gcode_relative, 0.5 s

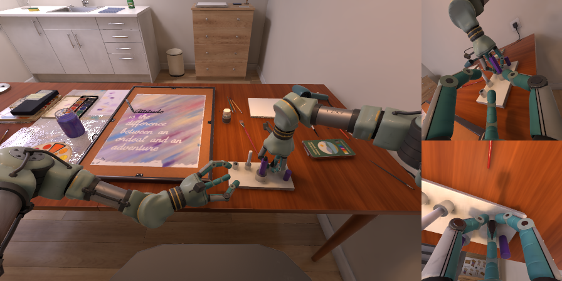R 554 -221 784, 0 0 -100, -22 -97 0, 13, tips 0 -14 146, 13 8 146, -12 8 147. L 459 -56 849, 45 -89 0, -89 -45 0, 44, tips 0 30 147, 26 -15 147, -26 -15 146. Base. Head 0 42. Camera 110 0 1310, 74 0 -67, 0 -100 0

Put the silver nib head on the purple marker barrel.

T1 G91 G1 X-0.4 Y0.4 Z68.3 A0.0 B-0.1 C1.0 S0.0
